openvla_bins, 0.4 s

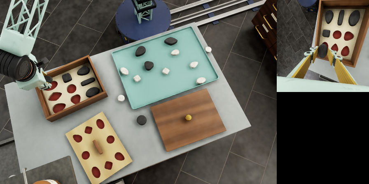R -434 -56 1047, -10 10 99, 42 90 -5, 45. Camera 1083, -2 -33 -94

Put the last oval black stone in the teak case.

127 134 152 128 128 128 57
